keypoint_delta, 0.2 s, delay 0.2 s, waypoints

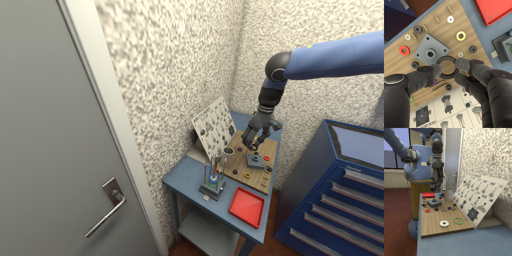R 297 436 513, -1 100 1, -94 0 -35, 22, tips 0 -22 176, 15 22 177, -15 22 178. Base. Camera 619, 0 56 83, 100 0 0

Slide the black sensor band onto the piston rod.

R419453457481501497516501495t500514495i500489496m500488496 B500500500
